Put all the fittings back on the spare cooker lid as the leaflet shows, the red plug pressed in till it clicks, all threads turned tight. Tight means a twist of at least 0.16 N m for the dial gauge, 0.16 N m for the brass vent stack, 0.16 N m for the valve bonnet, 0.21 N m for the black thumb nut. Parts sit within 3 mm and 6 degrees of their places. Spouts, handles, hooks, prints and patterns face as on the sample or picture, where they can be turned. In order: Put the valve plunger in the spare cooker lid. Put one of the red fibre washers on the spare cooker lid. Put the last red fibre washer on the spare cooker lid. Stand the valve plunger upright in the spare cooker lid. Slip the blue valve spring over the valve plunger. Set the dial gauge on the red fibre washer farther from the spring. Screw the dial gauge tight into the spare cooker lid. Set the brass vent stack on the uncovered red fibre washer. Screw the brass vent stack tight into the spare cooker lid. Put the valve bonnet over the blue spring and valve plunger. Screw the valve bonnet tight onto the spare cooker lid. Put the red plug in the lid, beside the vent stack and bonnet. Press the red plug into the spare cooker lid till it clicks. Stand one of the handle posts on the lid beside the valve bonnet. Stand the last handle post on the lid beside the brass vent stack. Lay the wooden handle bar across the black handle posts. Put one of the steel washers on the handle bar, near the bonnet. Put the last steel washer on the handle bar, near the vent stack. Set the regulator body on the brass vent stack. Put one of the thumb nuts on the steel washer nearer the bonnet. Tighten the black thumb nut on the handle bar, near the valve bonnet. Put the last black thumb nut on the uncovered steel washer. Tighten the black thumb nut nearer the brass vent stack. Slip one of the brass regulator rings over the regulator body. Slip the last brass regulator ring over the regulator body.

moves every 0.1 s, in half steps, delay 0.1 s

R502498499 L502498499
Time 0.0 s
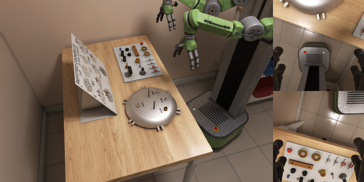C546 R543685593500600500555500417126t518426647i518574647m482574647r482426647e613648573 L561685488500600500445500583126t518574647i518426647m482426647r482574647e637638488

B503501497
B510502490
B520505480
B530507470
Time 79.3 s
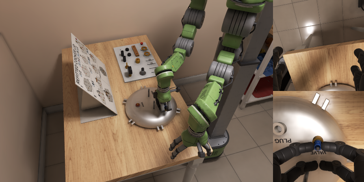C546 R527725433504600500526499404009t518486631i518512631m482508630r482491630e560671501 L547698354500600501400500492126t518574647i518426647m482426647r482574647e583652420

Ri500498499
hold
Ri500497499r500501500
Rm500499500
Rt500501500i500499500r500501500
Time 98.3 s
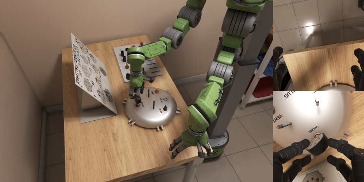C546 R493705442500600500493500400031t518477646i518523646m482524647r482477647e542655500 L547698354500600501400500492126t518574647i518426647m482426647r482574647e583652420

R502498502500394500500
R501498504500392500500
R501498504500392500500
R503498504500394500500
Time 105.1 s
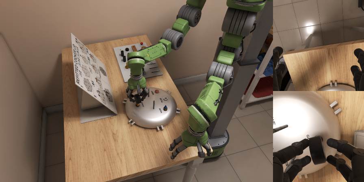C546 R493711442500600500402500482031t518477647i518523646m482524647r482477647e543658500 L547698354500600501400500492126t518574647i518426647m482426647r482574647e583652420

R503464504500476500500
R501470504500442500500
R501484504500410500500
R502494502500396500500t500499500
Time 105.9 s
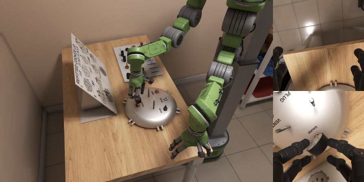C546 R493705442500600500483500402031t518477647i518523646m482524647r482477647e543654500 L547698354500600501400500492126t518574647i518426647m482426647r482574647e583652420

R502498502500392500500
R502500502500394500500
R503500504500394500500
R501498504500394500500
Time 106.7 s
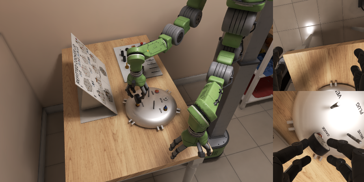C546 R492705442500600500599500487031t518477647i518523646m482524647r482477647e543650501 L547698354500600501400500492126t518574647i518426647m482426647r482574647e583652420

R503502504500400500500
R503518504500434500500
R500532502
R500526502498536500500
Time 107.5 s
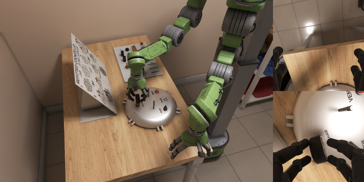C546 R493711442500600500594500465032t518476647i518523646m482525647r482477647e543653501 L547698354500600501400500492126t518574647i518426647m482426647r482574647e583652420

R500500502500612500500
R502500502500612500500
R503498504500612500500m500498499
R503498504498612500500t500501500
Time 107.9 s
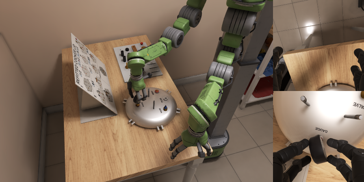C546 R493711442500600501536500407032t518476647i518523646m482524647r482477647e543655501 L547698354500600501400500492126t518574647i518426647m482426647r482574647e583652420

R500498502498612500500
R500498502500610500500
R503498504500610500500t500502499
R503498504500612500500
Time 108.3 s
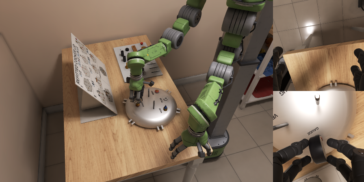C546 R492711442500600500465500407032t518476647i518523646m482524646r482477647e543656501 L547698354500600501400500492126t518574647i518426647m482426647r482574647e583652420

R502498502500612500500m500498500
R502498502500612500500t500502500
R502496502500602502500
R502480502500554502500
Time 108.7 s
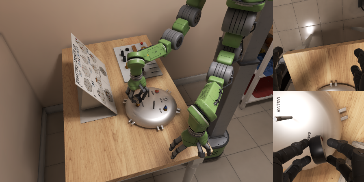C546 R493711442500600501404500472031t518476647i518523646m482524647r482477647e543658500 L547698354500600501400500492126t518574647i518426647m482426647r482574647e583652420

R502464502498500500500
R501468504498446500500
R501484504500410500500t500499500m500500499
R503494504502396500500m500501500
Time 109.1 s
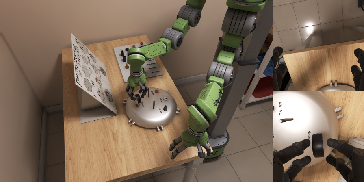C546 R492706442500600500417500444030t518478647i518523646m482522646r482477647e542656500 L547698354500600501400500492126t518574647i518426647m482426647r482574647e583652420

R502496502500394500500
R502498502500394500500
R503498504500394500500
R503500504500392500500
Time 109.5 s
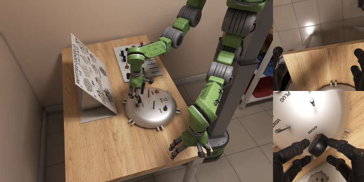C546 R493705442500600500483500401031t518477647i518523646m482523646r482477647e543655500 L547698354500600501400500492126t518574647i518426647m482426647r482574647e583652420

R501498504500392500500
R500496502500394500500
R502498502500394500500
R502500502500394500500
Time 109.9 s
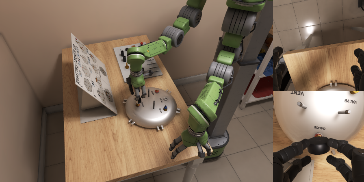C546 R492705442500600500559500420031t518477647i518523646m482523646r482477647e542653500 L547698354500600501400500492126t518574647i518426647m482426647r482574647e583652420

R503498504500394500500
R503498504500394500500
R500498502500392500500
R502498502500392500500
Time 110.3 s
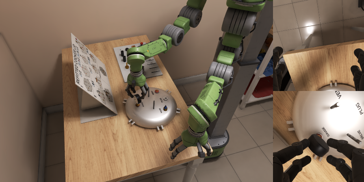C546 R492706442501600500599500488031t518477647i518523646m482523646r482477647e542650500 L547698354500600501400500492126t518574647i518426647m482426647r482574647e583652420

R503500504498400500500
R503518504500432502500
R502534502500468502500
R502526502
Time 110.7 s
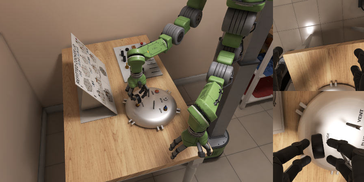C546 R493708442500600501593500537031t518477647i518523646m482523646r482477647e543650501 L547698354500600501400500492126t518574647i518426647m482426647r482574647e583652420

R501512504
hold
hold
hold
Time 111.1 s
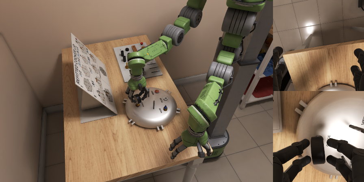C546 R493711442500600500592500539031t518477647i518523646m482523646r482477647e543651501 L547698354500600501400500492126t518574647i518426647m482426647r482574647e583652420

hold
Rt500503500i500498500m500497500r500503500
Rt500505500i500495500m500495500r500505500
Rt500505500r500505500
Rt500505500i500495500m500495500r500505500
R502498502t500501500i500495500m500500499r500505500
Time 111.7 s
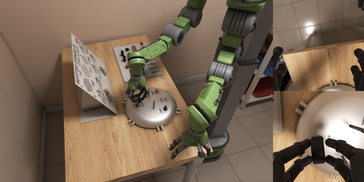C546 R492711442500600500592500539023t518481647i518519646m482520647r482481647e543651501 L547698354500600501400500492126t518574647i518426647m482426647r482574647e583652420

Rm500501500
Rt500505498i500495498m500492498r500506498
Rt500514494i500484493m500481493r500516492
Rt500521491i500474487m500471487r500526486
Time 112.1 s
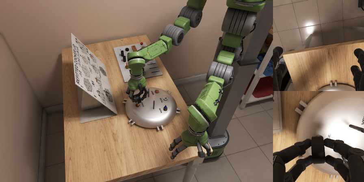C546 R492711442500600500592500539018t518482646i518516646m482518646r482485646e543651501 L547698354500600501400500492126t518574647i518426647m482426647r482574647e583652420

Rt500521490i500473486m500471486r500527485
R502496502500506500500t500520491i500474487r500527487
R502496502500542500500
R502496502498582500500
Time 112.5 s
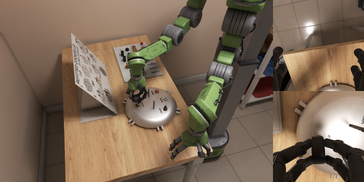C546 R492712442500600501596500526016t518484646i518516646m482517646r482486646e543652501 L547698354500600501400500492126t518574647i518426647m482426647r482574647e583652420

R502496502498600500500
R502496502500604500500
R502496502500604500500
R502496502500604500500
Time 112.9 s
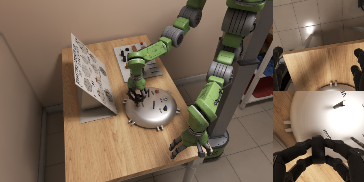C546 R492712442500600500588500452016t518484646i518516646m482517646r482485646e543654501 L547698354500600501400500492126t518574647i518426647m482426647r482574647e583652420

R502496502500604500500
R502496502498604500500
R502496502498604500500
R502496502500604500500
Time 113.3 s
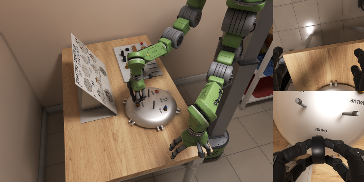C546 R493712442500600500528500404016t518484646i518516646m482517646r482485646e543656501 L547698354500600501400500492126t518574647i518426647m482426647r482574647e583652420

R502496502500602500500
R502496502500604500500
R502496502500604500500
R500496502500600500500
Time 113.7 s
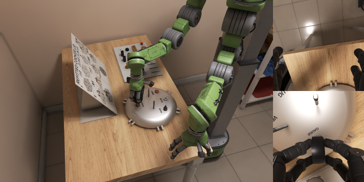C546 R493712442500600500452501412016t518484646i518516646m482517646r482485646e543657501 L547698354500600501400500492126t518574647i518426647m482426647r482574647e583652420

R500496502500582502500
R500496502498564502500
R500496502498552500500
R500496502500548500500
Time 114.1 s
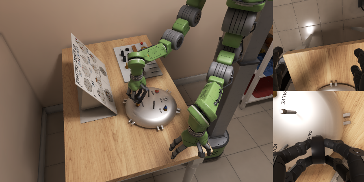C546 R493712442500600500415500448016t518483646i518515646m482517646r482485646e543658501 L547698354500600501400500492126t518574647i518426647m482426647r482574647e583652420

R500496502500544500500
R500496502500540500500
R500496502500534502500
R500496502500528502500
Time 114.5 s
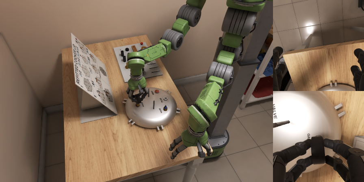C546 R493712442500600500403500475016t518483646i518515645m482518646r482486646e543658500 L547698354500600501400500492126t518574647i518426647m482426647r482574647e583652420

R500496502500518500500
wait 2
Rt500515494i500481492m500478491r500520491
R500494502t500505499i500493498m500492498r500507498
Rt500499500i500501500m500501500r500499500
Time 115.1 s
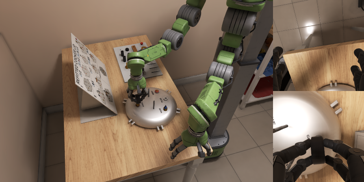C546 R493712442501600500402501482016t518482646i518515646m482518646r482485646e542658500 L547698354500600501400500492126t518574647i518426647m482426647r482574647e583652420

R502490502t500499500i500501500m500501500
R502476502t500499499i500502499m500502499r500499499
R501462508t500499499i500502499m500502499r500499499
R496454533t500497500i500504500m500503500r500497500
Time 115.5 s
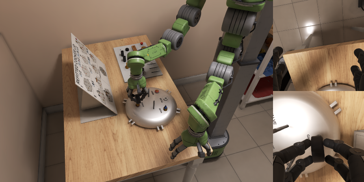C546 R492708442500600500402500482021t518480647i518517645m482520646r482483646e542657500 L547698354500600501400500492126t518574647i518426647m482426647r482574647e583652420

R491456563500492500500i500504500r500496500
R485474590500464500500i500504501r500495500
R482496605500434500500i500503501r500496500
R483508598502412500500i500503501m500501500
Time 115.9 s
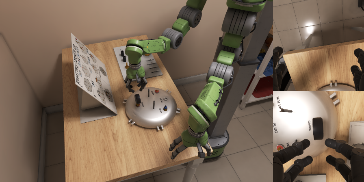C546 R490701456499600499406499465028t518477647i518521646m482522646r482479646e543662511 L547698354500600501400500492126t518574647i518426647m482426647r482574647e583652420

R485510586504398499500
R488512579504392499500
R487514577502394500500
R487514577502394500500
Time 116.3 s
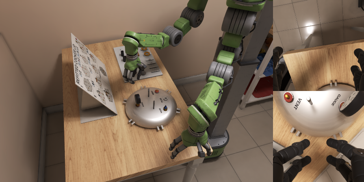C546 R486703475500600500456500410030t518477647i518523646m482523646r482477646e545663521 L547698354500600501400500492126t518574647i518426647m482426647r482574647e583652420

R485514578502394500500
R487516577502394500500
R487516575500394500500
R487516575500394500500
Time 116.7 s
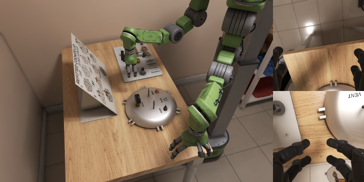C546 R483707491500600500534500406030t518477647i518523646m482523646r482477646e548664530 L547698354500600501400500492126t518574647i518426647m482426647r482574647e583652420

R487516575502394500500
R487518575502394500500
R487518575500394500500
R488520579500394502500
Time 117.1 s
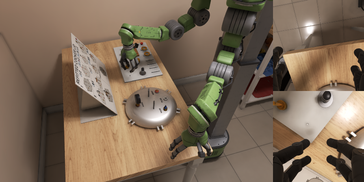C546 R480711507501600500591499459030t518477647i518523646m482523646r482477646e550662537 L547698354500600501400500492126t518574647i518426647m482426647r482574647e583652420

R485524586500400502500
R483530590500426500500
R485532588500456500500
R489530567502480502500
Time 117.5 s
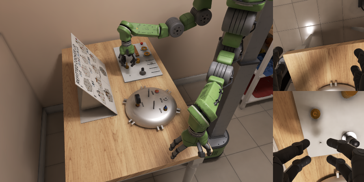C546 R476717526501600499598499521030t518477647i518523646m482523646r482477646e550663544 L547698354500600501400500492126t518574647i518426647m482426647r482574647e583652420

R493524542502494502500
R498512521
hold
hold
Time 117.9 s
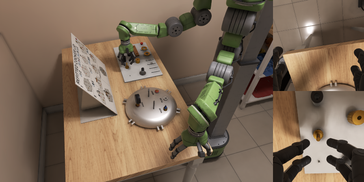C546 R474721534500600500597500526030t518477647i518523646m482523646r482477646e550664545 L547698354500600501400500492126t518574647i518426647m482426647r482574647e583652420

hold
R502512500t501505500i500495500m500495500r500504500
R502522500
R502524502t500506500
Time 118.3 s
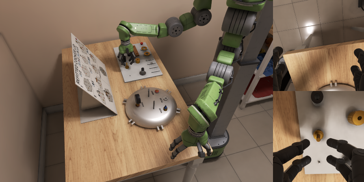C546 R475723533500600500597500526026t518479647i518521646m482521647r482479646e551665545 L547698354500600501400500492126t518574647i518426647m482426647r482574647e583652420

R500518502i500496500m500496500r500504500
R502510502t500503499i500496499m500496499r500504499
Rt500509496i500487495m500486495r500513495
R502500502t500502500i500499500m500499500r500501500
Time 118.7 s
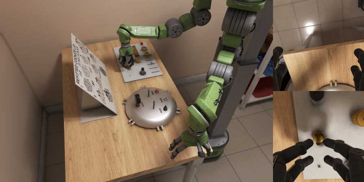C546 R474726533500600500597500526016t518484646i518516646m482516646r482483646e551666545 L547698354500600501400500492126t518574647i518426647m482426647r482574647e583652420

Rt500506498i500492497m500492497r500507498
Rt500495502i500505503m500503503r500496503
Rt500496501m500499502r500500502
Ri500505502m500500502r500500502
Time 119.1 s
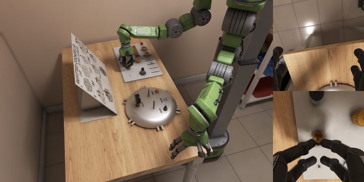C546 R474726533500600500597500526010t518487646i518513645m482511645r482488645e551666545 L547698354500600501400500492126t518574647i518426647m482426647r482574647e583652420

Rm500496501r500503501
Rm500495500r500504500
Rm500495500r500505500
Rm500495500r500505500
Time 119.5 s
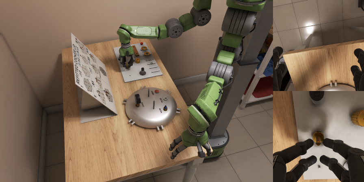C546 R474726533500600500597500526016t518484646i518516647m482508647r482490647e551666545 L547698354500600501400500492126t518574647i518426647m482426647r482574647e583652420

Rr500505500
Rt500504499i500494498m500494497r500505497
Rt500512496i500482493m500483491r500516492
Rt500504500i500496500m500498499r500503499
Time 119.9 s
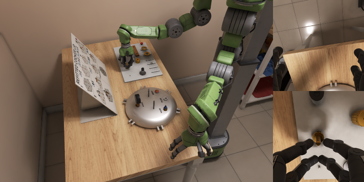C546 R474726533500600500597500526012t518486646i518514646m482505647r482493647e551666545 L547698354500600501400500492126t518574647i518426647m482426647r482574647e583652420

Rt500498501i500503501r500501500
Rt500505498i500493497m500488494r500512495
Rt500513494i500481491m500477487r500523488
Rt500519491i500473486m500470481r500529482
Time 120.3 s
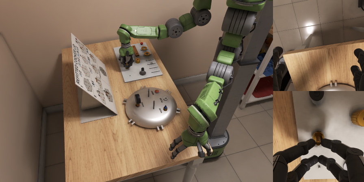C546 R474726533500600500597500526006t518489645i518510645m482505646r482493647e551666545 L547698354500600501400500492126t518574647i518426647m482426647r482574647e583652420

Ri500476487m500471482
hold
Rt500514493i500480490m500475485r500525486
Rt500508496i500488495m500483491r500517492
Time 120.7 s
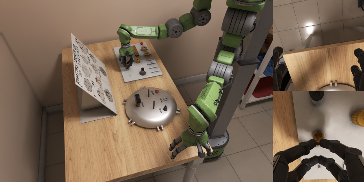C546 R474726533500600500597500526003t518490645i518509644m482504646r482494646e551666545 L547698354500600501400500492126t518574647i518426647m482426647r482574647e583652420

R502496502t500506498i500491497m500486494r500514494
R502480502t500506497
R507460495500498500500
R525452471500492500500t500508497i500490496m500485493
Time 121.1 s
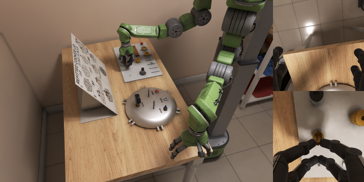C546 R475722533500600500596500526005t518489645i518510645m482504647r482493647e551665545 L547698354500600501400500492126t518574647i518426647m482426647r482574647e583652420

R547452445500480500500
R557462433500448500500t500508497i500488495m500483492r500516492
R557472433500416500500t500510495i500485493m500481490r500519490
R554480436500400498500t500512494i500482491m500478487r500522488
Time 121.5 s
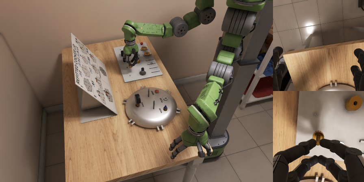C546 R486714519499600501580500560004t518490646i518510645m482504647r482493647e559662542 L547698354500600501400500492126t518574647i518426647m482426647r482574647e583652420

R550486440500396498500t500514493i500480490m500476486r500525486
R549488443500394498500t500516492i500477488m500473483r500527484
R549488443500394498500t500517491i500475486m500471481r500530482
R549490443498394498500e519496491
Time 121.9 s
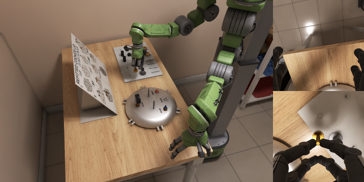C546 R496711506500600501513499599003t518490645i518509645m482504646r482494647e565658540 L547698354500600501400500493126t518574647i518426647m482426647r482574647e583652420

R551492442498394498500t500518491e517502491
R551492442500394500500e514504489
R551494442500394500500e512498490
R550496440500396498500e510496488
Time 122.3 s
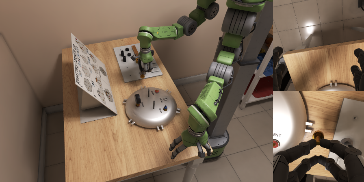C546 R507710493499600501438499578003t518490645i518509645m482504646r482494647e569659538 L547698354500600501400500492126t518574647i518426647m482426647r482574647e583653420

R552496438498402498500e507498484
R557500433498424498500e507500483
R559504431498452498500e506500479
R546510447500476500500e505504483
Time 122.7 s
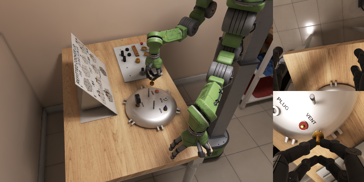C546 R519710478500600500405500532003t518490645i518509645m482504646r482494647e571658534 L547698354500600501400500492126t518574647i518426647m482426647r482574647e583652420

R531514468e502502489
R514508485t500515493i500478489m500474485r500526485
Rt500509496i500487494m500482491r500518491
Rt500507497i500490496m500485493r500515493
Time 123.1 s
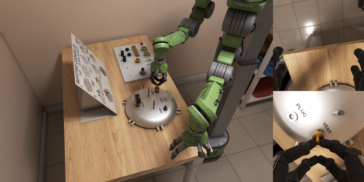C546 R523712473500600501404499528003t518490646i518509645m482504647r482494647e571659533 L547698354500600501400500492126t518574647i518426647m482426647r482574647e583652420

hold
R503498504498500500500
R503500504
R501502504
